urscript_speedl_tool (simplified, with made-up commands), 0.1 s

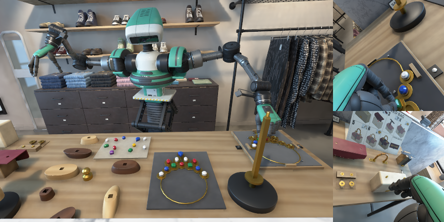R -614 110 845, 0 100 0, -61 0 -79, 96, tips 15 -12 123, 21 106 124, 4 106 125, -13 107 122, -28 104 102. L 396 380 605, -1 100 -1, 2 1 100, 0, tips 16 -41 123, 17 -52 124, 6 -44 72, -10 -40 65, -21 -39 58. Base. Camera 421, -1 38 93, 100 3 0

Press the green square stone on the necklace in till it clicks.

right: speedl(in_tool([0.000, 0.000, 0.000, 0.00, 0.00, 0.00]), a=5)
right: rq_move(0)
right: set_thumb([0.000, 0.000, 0.000])
right: set_index([0.000, 0.000, 0.000])
right: set_middle([0.000, 0.000, 0.000])
right: set_ring([0.000, 0.000, 0.000])
right: set_little([0.000, 0.000, 0.000])
left: speedl(in_tool([-0.013, 0.004, 0.037, 0.00, 0.00, 0.00]), a=5)
left: rq_move(254)
left: set_thumb([0.000, 0.000, 0.000])
left: set_index([0.003, -0.014, 0.001])
left: set_middle([0.003, 0.000, -0.021])
left: set_ring([0.006, -0.003, -0.019])
left: set_little([-0.005, -0.010, -0.019])
set_base([0.000, 0.000, 0.00])
